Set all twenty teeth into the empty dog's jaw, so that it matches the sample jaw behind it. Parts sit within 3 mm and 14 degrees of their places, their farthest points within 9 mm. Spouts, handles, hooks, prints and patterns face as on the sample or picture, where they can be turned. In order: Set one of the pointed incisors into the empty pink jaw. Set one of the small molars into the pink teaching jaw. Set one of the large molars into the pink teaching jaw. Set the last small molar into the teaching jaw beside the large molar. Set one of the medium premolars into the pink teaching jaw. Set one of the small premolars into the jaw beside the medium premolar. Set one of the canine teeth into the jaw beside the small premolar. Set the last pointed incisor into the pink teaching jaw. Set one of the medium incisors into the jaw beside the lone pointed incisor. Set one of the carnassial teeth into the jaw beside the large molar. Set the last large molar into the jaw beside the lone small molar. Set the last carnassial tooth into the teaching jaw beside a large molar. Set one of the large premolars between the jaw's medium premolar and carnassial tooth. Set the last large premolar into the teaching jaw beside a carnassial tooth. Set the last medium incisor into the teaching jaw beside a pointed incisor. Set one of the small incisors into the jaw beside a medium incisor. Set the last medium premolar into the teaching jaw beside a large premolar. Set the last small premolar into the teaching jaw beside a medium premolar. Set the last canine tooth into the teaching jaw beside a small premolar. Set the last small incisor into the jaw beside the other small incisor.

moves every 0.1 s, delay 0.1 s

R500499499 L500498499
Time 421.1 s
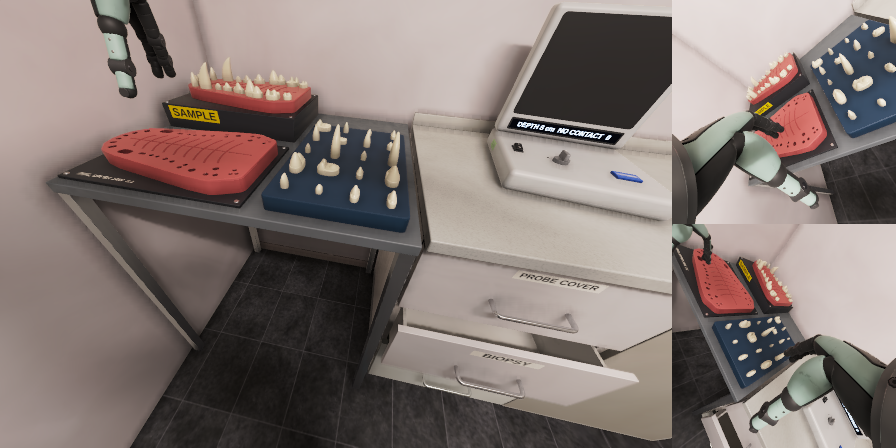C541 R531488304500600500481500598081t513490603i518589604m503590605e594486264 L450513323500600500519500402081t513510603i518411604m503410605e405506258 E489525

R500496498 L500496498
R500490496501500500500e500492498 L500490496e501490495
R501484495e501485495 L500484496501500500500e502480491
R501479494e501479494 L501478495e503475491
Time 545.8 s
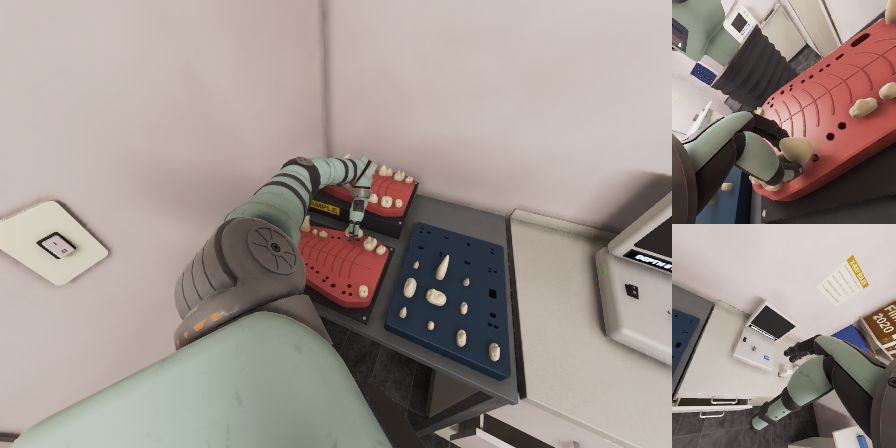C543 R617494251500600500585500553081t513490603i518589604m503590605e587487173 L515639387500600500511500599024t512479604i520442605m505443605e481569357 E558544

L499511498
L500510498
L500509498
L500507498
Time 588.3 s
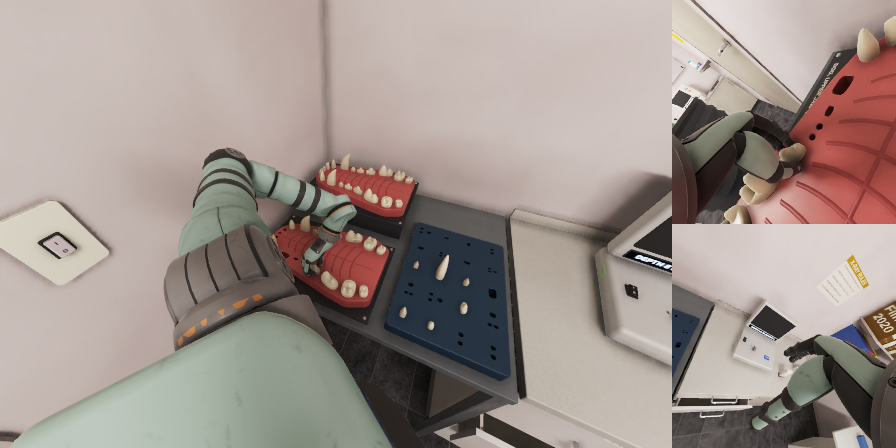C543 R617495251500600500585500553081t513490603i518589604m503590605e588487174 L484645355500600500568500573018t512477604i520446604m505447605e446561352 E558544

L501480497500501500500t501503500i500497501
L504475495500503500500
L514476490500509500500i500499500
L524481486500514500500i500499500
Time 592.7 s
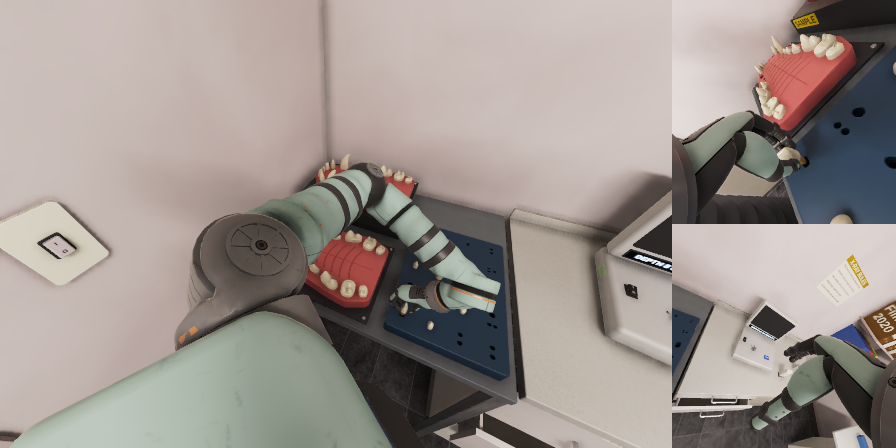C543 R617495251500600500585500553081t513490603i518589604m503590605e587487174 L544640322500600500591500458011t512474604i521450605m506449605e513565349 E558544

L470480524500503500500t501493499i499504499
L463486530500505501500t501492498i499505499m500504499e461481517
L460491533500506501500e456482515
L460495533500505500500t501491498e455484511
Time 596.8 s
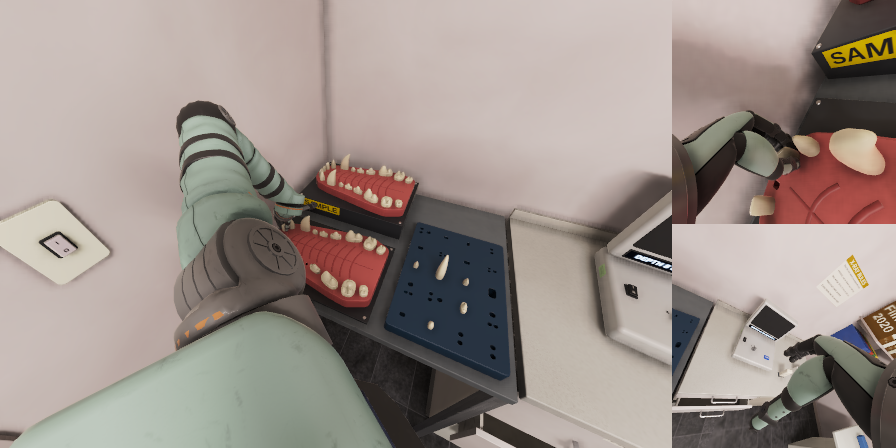C543 R617495251500600500585500553081t513490603i518589604m503590605e588487174 L453645399500600501567501426008t513472604i521452606m504450605e444539351 E558544

hold
L500501499t501489497i498506498m500505498
Lt500499500i500500501m500501500
L500500499t500501500i500499500m500499500
Lt500501500i500499500m500498500
L500499499t500502500i500498499m500498500
L500497498t500502500i500497500m500497500
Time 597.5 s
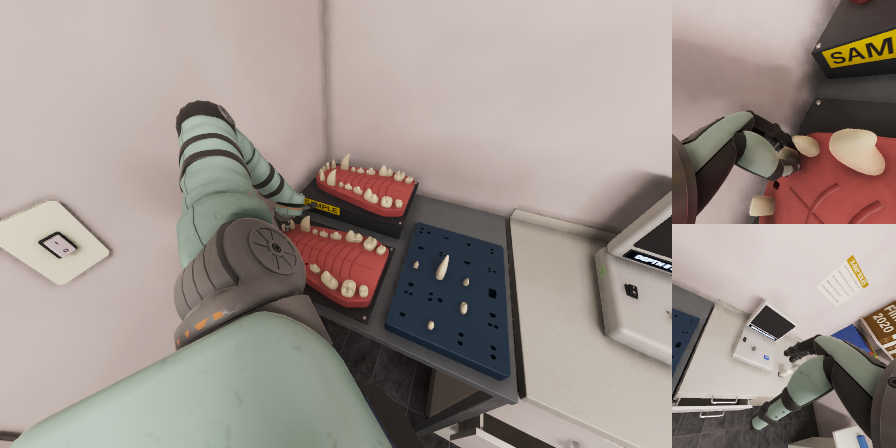C543 R617495251500600500585500553081t513490603i518589604m503590605e588487174 L453645399500600500567501426012t512474605i521450606m504449605e444539351 E558544

L500492498t501507500i501489500m500492500
L500486498i499491499
L500479498t500503500i499494499m501496500
L503473497i499499500
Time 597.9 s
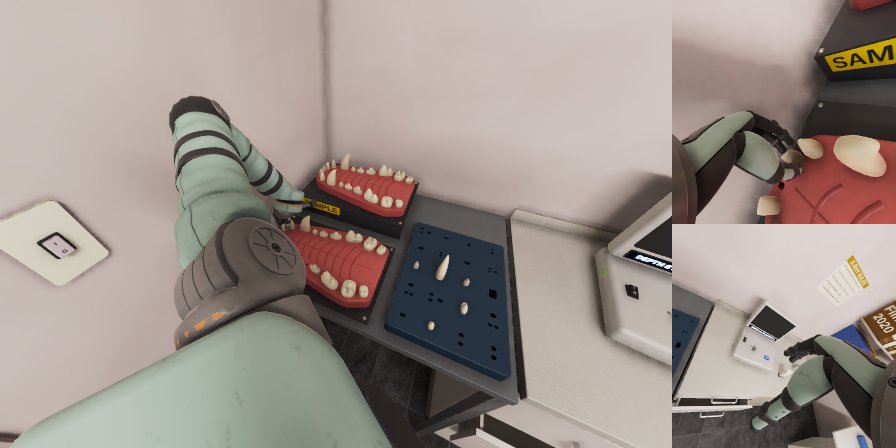C543 R617494251500600500585500553081t513490603i518589604m503590605e588487173 L453642398500600500567500426026t513480605i521441605m504442605e443537349 E558544

L512470494500498499500i500501500
L523470491500497499500
L535476487500496500500
L544483483500495501500
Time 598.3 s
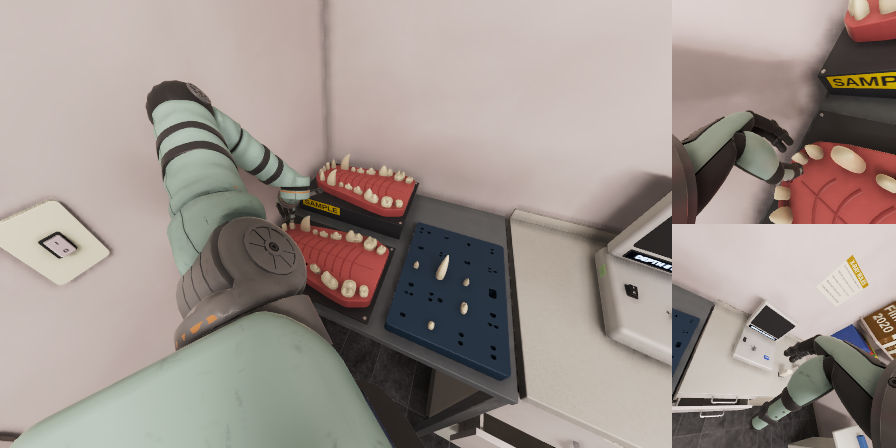C543 R617494251500600500585500553081t513490603i518589604m503590605e588487174 L461630396501600501569500428025t513480605i520442605m505442605e440531346 E558544

L549491482500495500500
L550496482500495500500e524511515
L549499481500495500500e529512516
L549500480500495500500e534514516
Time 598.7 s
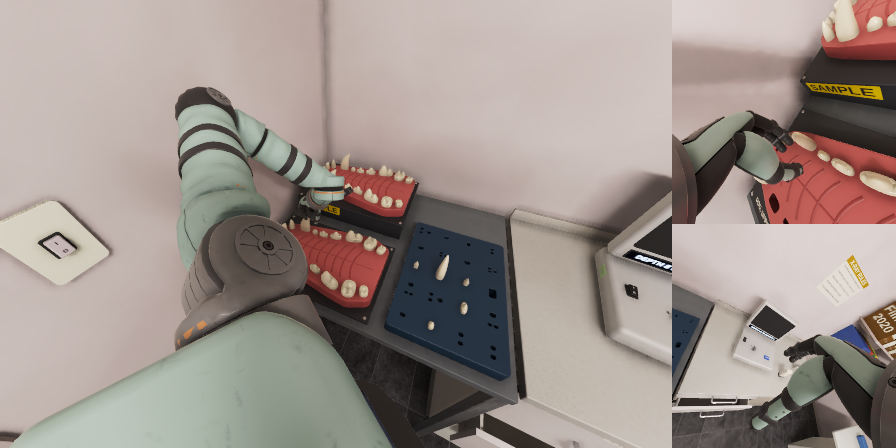C543 R617495251500600500585500553081t513490603i518589604m503590605e588487174 L482627389500600501575501434025t513479605i520442605m505442605e446534351 E558544

L549502480499495500500e538515515
L549502481499495500500
L548502481500494499500
L548502480500495499500
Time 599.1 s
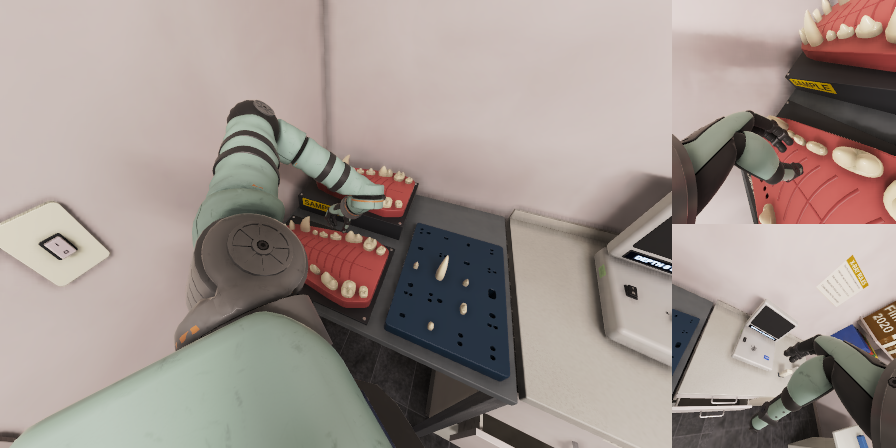C543 R617495251500600500585500553081t513490603i518589604m503590605e588487173 L504629381500600500580500440025t513479605i520442605m505442605e462541357 E558544

L549501480500495500500
L549501481500495500500
L548502481500495500500
L548503481500495499500
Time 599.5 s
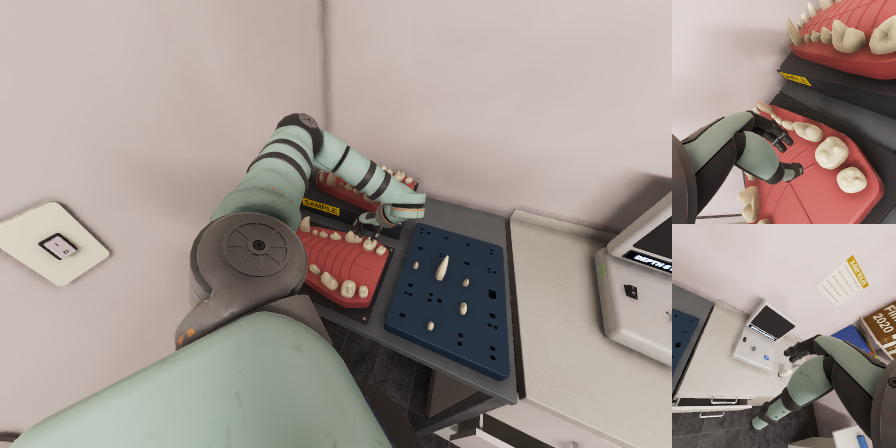C543 R617495251500600500585500553081t513490603i518589604m503590605e588487173 L526630373500600500585500447025t513479605i520442605m505442605e482547359 E558544

L548504481500495499500
L547506481501495500500
L544508483501495500500
L540510485500496499500
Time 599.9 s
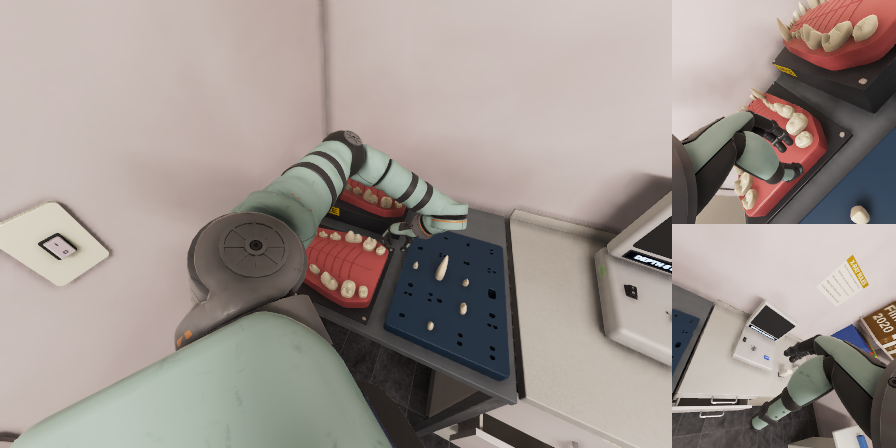C543 R617495251500600500585500553081t513490603i518589604m503590605e587487173 L548633366499600500589501454025t513479605i520442605m505442605e503553355 E558544

L532514487500497499500
L524517490500498499500
L514519494500499499500
L506518497501499499500
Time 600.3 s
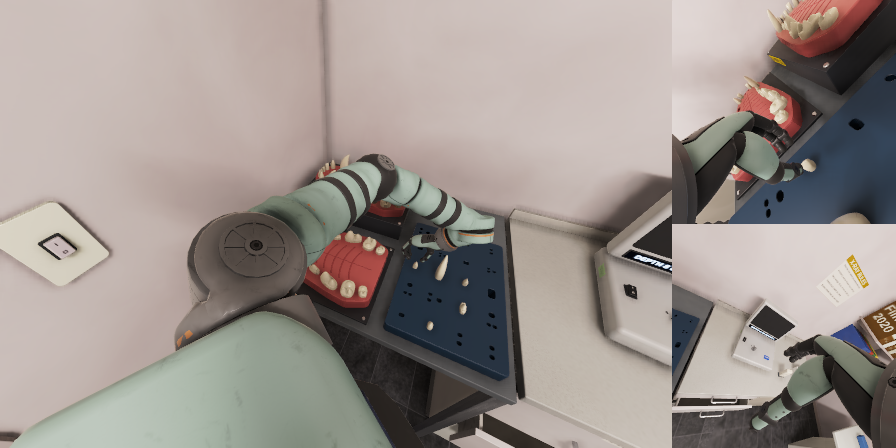C543 R617495250500600500585500553081t513490603i518589604m503590605e587487173 L561640361499600500591500458025t513479605i520442605m505442605e517561347 E558544

L501514499
L499510499
hold
hold
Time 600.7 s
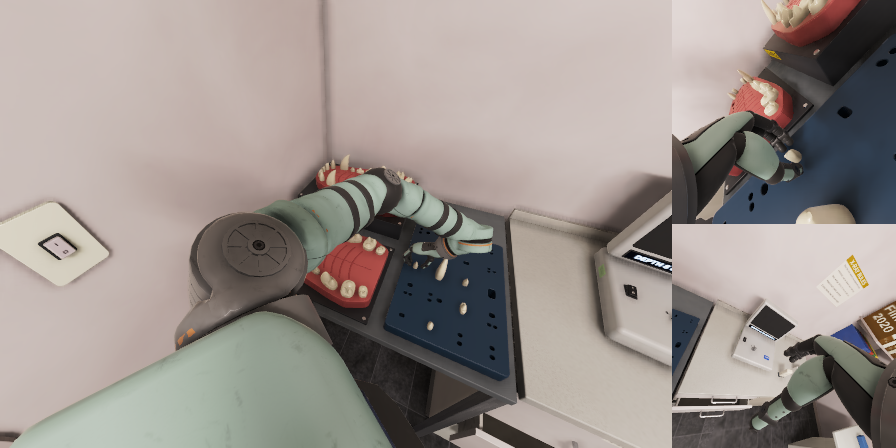C543 R617495250500600500585500553081t513490603i518589604m503590605e587487173 L562647360500600500591500459025t513479605i520442605m505442605e521566344 E558544

L499499500
hold
Lt500497500i500502500m500503500
L498500500t500494500i500505500m500505500
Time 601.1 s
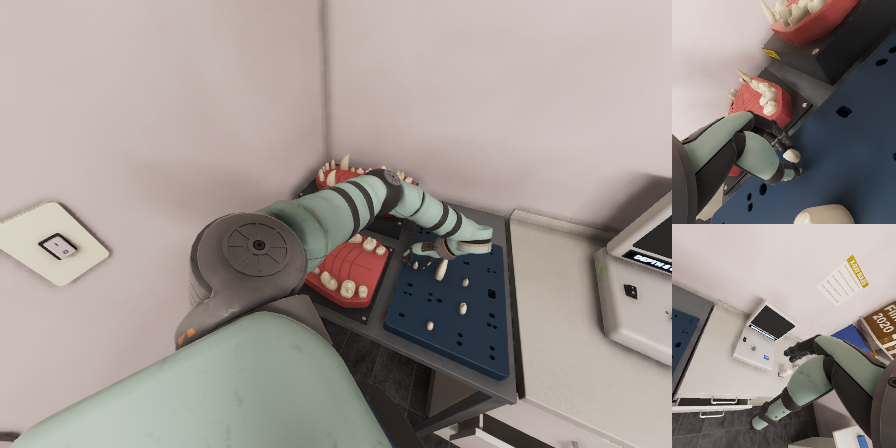C543 R617495251500600500585500553081t513490603i518589604m503590605e587487173 L562647361500600500591500459025t513479605i520442605m505442605e520567344 E558544

L498502500m500505500
Lt500495500i500505500m500505500
Lt500495500i500505500m500505500
Lt500495500i500505500m500505500
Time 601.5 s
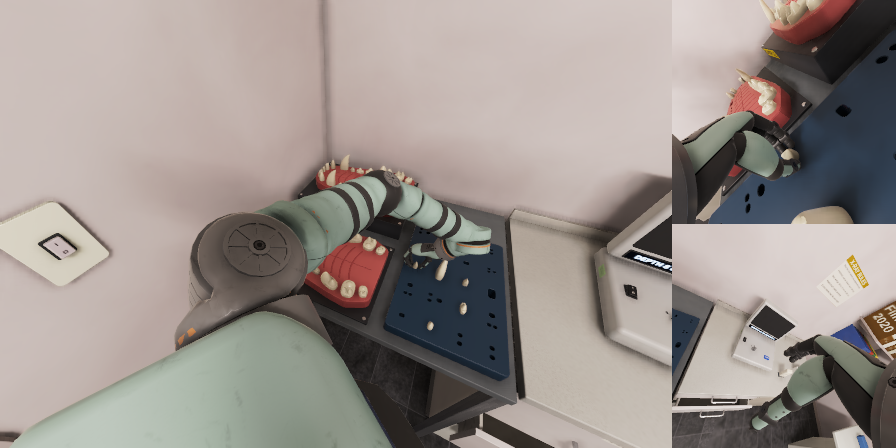C543 R617495251500600500585500553081t513490603i518589604m503590605e587487173 L562648361500600500591500459014t513474605i520447605m505448605e520567344 E558544

Lt500495500i500505500m500505500
Lt500499500i500502500m500501500
Lt500494498i499502499m500502499
Lt501490496i499503498m500503497
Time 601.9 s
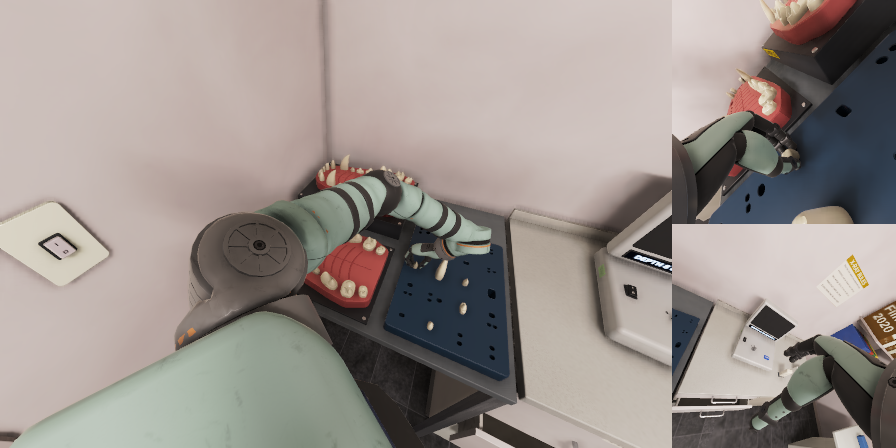C543 R617495251500600500585500553081t513490603i518589604m503590605e587487173 L562648361500600501591500459010t513473605i521450606m506450606e520567344 E558544

L499498500
L499493499t501490497i499505499m500505498
L499487499
L498481499t501491498
